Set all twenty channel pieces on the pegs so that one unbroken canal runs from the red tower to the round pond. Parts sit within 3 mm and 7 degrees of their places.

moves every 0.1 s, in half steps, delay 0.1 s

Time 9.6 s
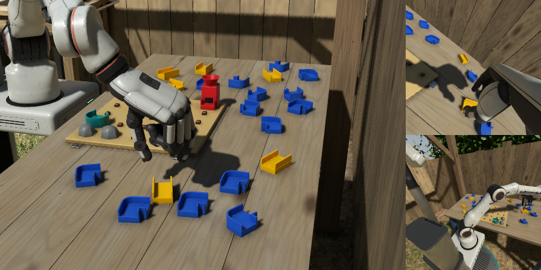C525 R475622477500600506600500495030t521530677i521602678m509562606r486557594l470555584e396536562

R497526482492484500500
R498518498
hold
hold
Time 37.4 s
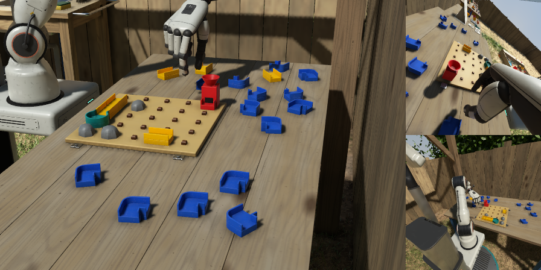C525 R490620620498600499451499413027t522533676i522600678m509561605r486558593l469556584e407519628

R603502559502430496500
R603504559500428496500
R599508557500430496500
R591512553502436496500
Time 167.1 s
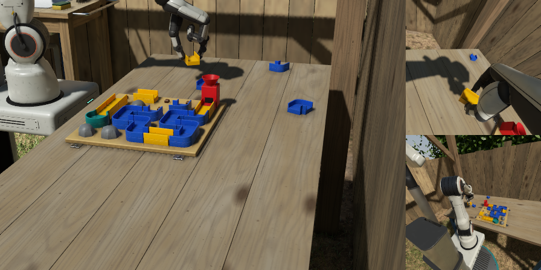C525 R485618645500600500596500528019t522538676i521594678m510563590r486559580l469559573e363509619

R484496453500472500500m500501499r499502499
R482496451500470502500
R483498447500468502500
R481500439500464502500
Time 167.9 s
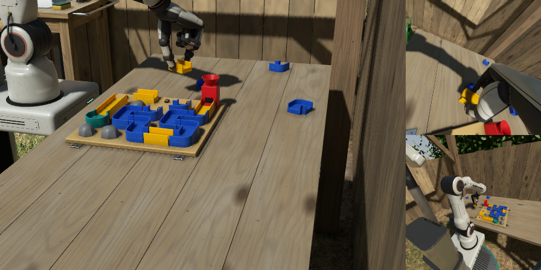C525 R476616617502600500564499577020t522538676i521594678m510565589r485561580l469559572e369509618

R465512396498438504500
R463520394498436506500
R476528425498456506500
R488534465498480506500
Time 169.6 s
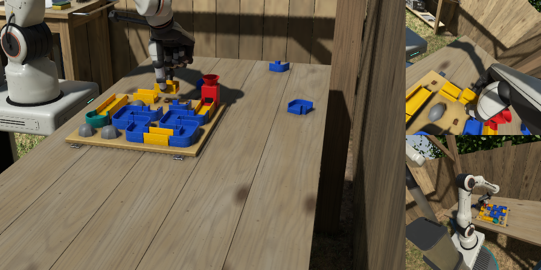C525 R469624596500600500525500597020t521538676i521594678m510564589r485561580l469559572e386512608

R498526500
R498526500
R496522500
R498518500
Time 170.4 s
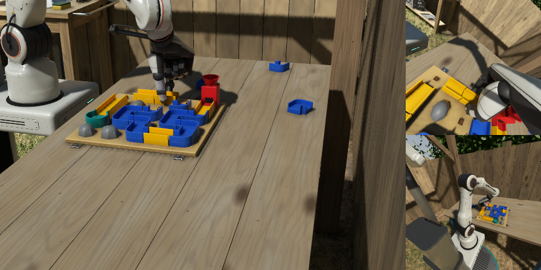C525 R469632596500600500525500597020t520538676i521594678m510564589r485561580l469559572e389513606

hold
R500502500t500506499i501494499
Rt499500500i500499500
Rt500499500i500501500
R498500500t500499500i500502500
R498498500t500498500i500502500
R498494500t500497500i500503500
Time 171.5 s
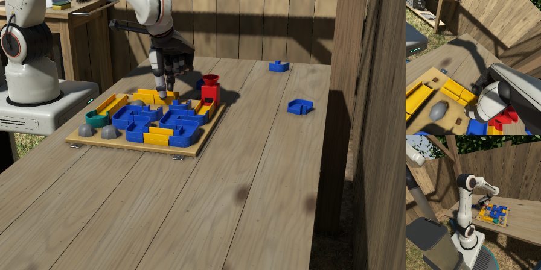C525 R469628597500600500524500597028t521532676i521601678m509562595r486560584l469557576e388513607

R580472580497490488500m500500503r500501505l501499506
R586482584497490486500m500500503r500501505l500500502
R588488587499490484500m500500503r500500503l500500502
R588490589501490484500m500501503
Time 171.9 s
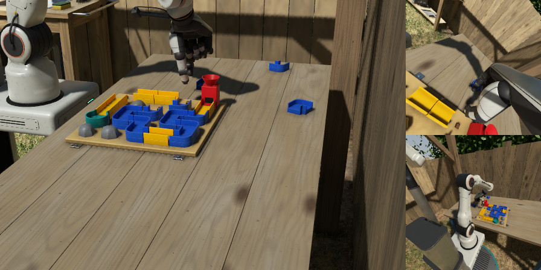C525 R486622612508600497518501598029t521532676i521602678m509561602r486558591l469556583e392513611

R588492589501490484500r500499501
R590492589501490482500r500499501
R588494587501490482500
R588496587501490482500
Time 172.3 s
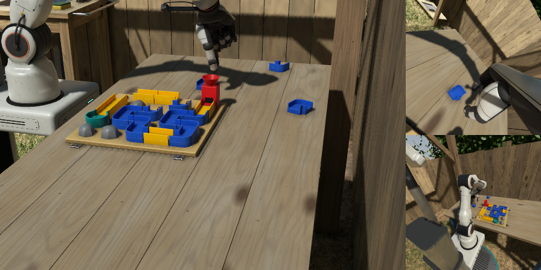C525 R509620634519598497509501600029t521532676i521602678m509562605r486557594l469556584e405518615

R588498587501490482500
R588500585503490482500
R588500587503490482500
R588502585503490482500
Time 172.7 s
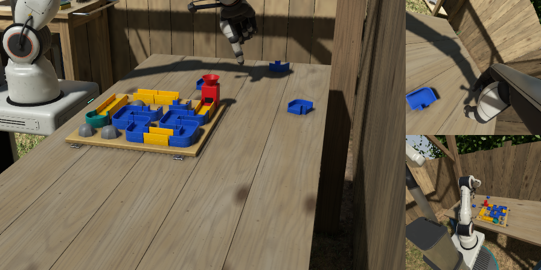C525 R530620652529596499502501600029t521532676i521602678m509562605r486557594l469556584e418526620

R590504587503490482500
R590506585503490482500
R586510582503492482500
R578514574503492482500
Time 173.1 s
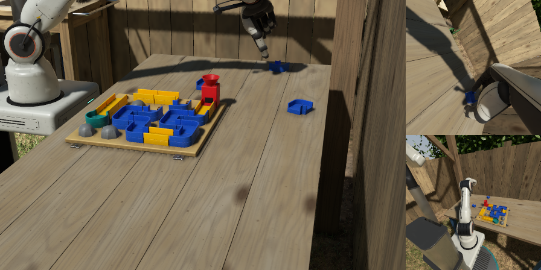C525 R550621671539592502494500600029t521532676i521602678m509562605r486557594l469556584e433539627

R552524549503494486500
R523528521
R508516504
hold
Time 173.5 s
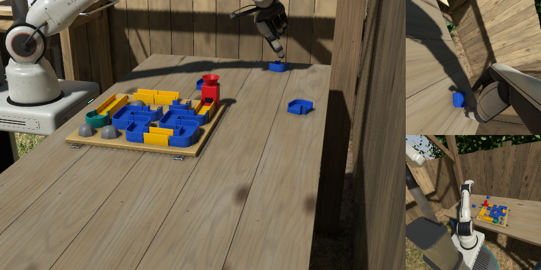C525 R560626680544590503491500600029t521532676i521602678m509562605r486557594l469556584e438547630

R498498498
hold
hold
hold
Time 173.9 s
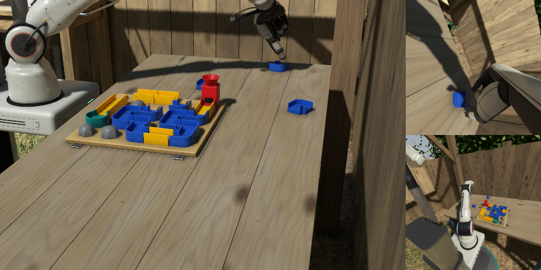C525 R560626681545589504491500600029t521532676i521602678m509562605r486557594l469556584e438547630

hold
hold
R496496498
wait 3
R498510496t501497500i500503500
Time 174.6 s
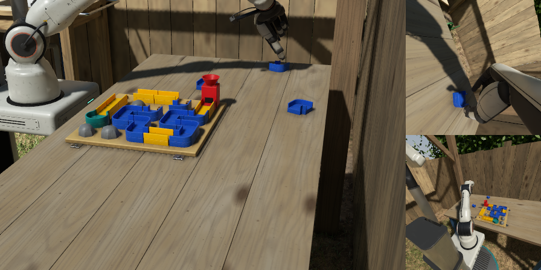C525 R560626680545589504491500600029t521532676i521602678m509562605r486557594l469556584e438546630

R500522492t501493500i500507500
R500530492i500506500
R498528496t500496500i500503500
R496522498
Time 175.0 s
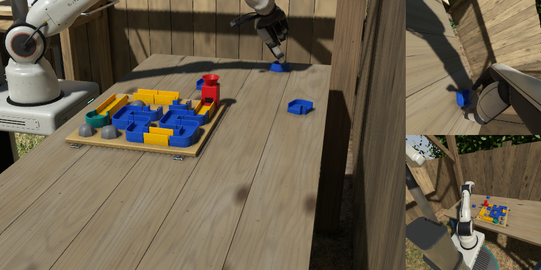C525 R560631679545589504491500600038t522526676i521608678m509562605r486557594l469556584e439548630

R498514498
R498506500
hold
hold
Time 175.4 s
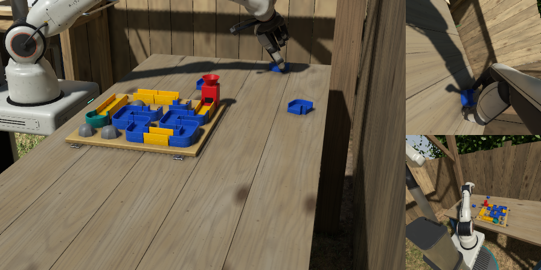C525 R560635679545589504491500600039t522525676i521609678m509562605r486557594l469556584e440549630

hold
R498498498t500506500i500495500
hold
R498500498t500505500i500495500
Rt500504500i500495500
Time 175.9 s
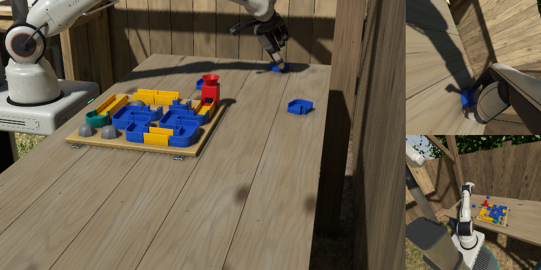C525 R560635679545589504491500600032t522530677i521605678m509562605r486557594l469556584e440549630

R498500500t500504500i500495500
R498498500t500499500i500499500
R498480498t500503499i500496499m500500499r500500499
R494458496500502500500t501508498i501491498m500500496r500500496l501500497
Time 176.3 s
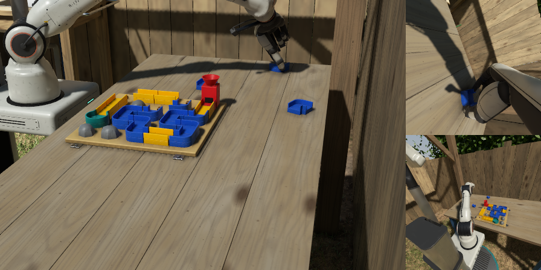C525 R560634679545589504491500600029t521531676i522602678m509562605r486557593l469556584e440548630

R477440487500516500500t501513498i501488498m500500495l501501496
R455434478500530500500m500500495r500500496
R441438469500540498500i501489498m500500496r500500496l501501497
R430458460500546500500i501488498m500500496r500500496l501501497
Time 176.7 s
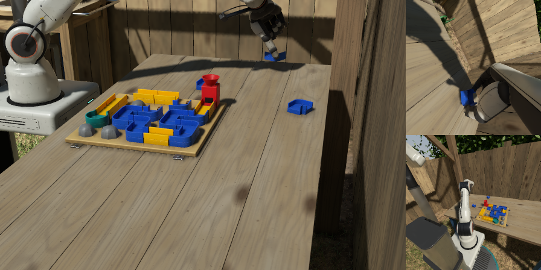C525 R554623676546589497507500600027t522533676i522601678m509562599r486557589l470557580e431538629

R422472456500550500500m500500496r500501496l501501497
R424476458500546500500m500500496r500501496l500501497
R432482463498542502500m500500496r500501496l500501497
R438488465498540502500m500500496r499501496l500501497
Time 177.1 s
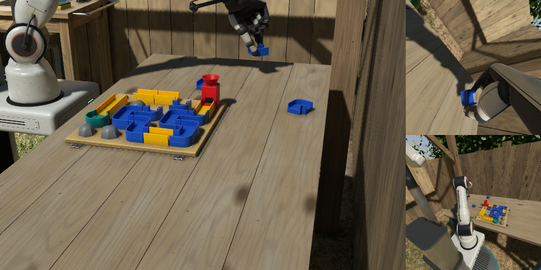C525 R536617665541589480545499589027t522533676i521600678m509562593r486558583l470559575e405518627

R445490469498534502500
R453492472498530502500m500502498r499502498l500501498
R457494474498528500500
R459494476498526500500
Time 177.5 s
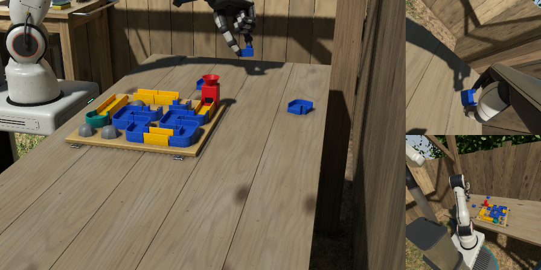C525 R525615658535589471565499576028t522533676i521600678m509564590r486560580l469560573e393513626

R461492474498524502500m500500499r500502499
R461494474498526502500
R459494474498528502500
R459494472498528500500
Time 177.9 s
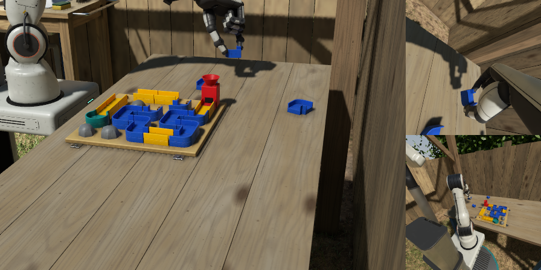C525 R517614653529589466577499563028t522533676i521600678m509564589r486561579l469560572e386512625

R454494468498532500500
R442496461498538502500
R436494457498544502500
R426494450498550500500
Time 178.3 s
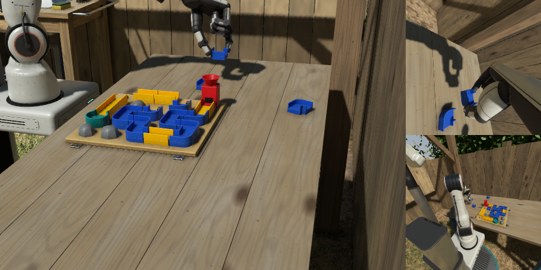C525 R503614645517590459593499538028t522533676i521600678m509564589r486561579l469560572e375510622

R413496440498560502500
R401496429498568502500
R399498429496570502500
R396502427496572504500
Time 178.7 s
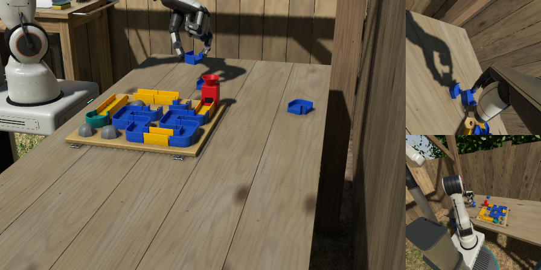C525 R484613632500590456600498498028t522533676i521600678m509564589r486561579l469560572e366509619

R396504427498572504500
R398506427498570504500
R398510425498570506500
R398514425498572506500
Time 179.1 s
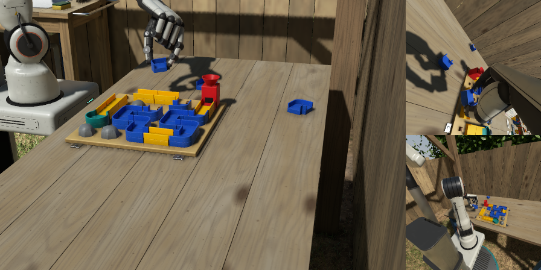C525 R457615615476590465581499442028t522533676i521600678m509564589r486561579l469560572e358510615

R402520427496568506500
R419528440496556506500
R456534468498534506500
R483530487498516504500
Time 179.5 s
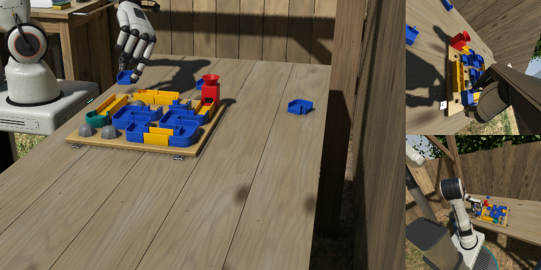C525 R440620604464590477554500416028t522533676i521600678m509564589r486561579l469560572e355510615

R496516496
hold
R500498498498500502500
hold
